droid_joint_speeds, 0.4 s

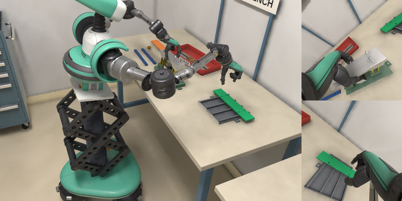R joints 108 71 -89 91 79 -65 23, 594 -389 1026, 1 0 -100, 100 -1 1, 34, tips 15 13 125, 15 80 125, 6 44 74, -10 40 66, -21 39 60. L joints 108 28 -91 115 62 -88 88, 473 -9 998, 0 0 -100, -100 -1 0, 45, tips 15 -16 124, 24 -76 125, 6 -76 125, -10 -43 56, -22 -42 51. Torso joints 228. Base. Camera -258 -1314 1750, 34 74 -58, 92 -40 2

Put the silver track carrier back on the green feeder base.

[0.00, 0.00, 0.00, -0.01, 0.00, 0.00, 0.00, 0.64, 0.000, 0.000, 0.000, 0.000, 0.000, 0.000, 0.000, 0.000, 0.000, 0.000, 0.000, 0.000, 0.000, 0.000, 0.000, -0.04, 0.01, -0.03, 0.02, -0.05, 0.02, 0.02, 0.68, 0.000, 0.000, 0.000, 0.000, 0.000, 0.000, 0.000, 0.000, 0.000, 0.000, 0.000, 0.000, 0.000, 0.000, 0.000, 0.000, 0.000, 0.000, 0.000]
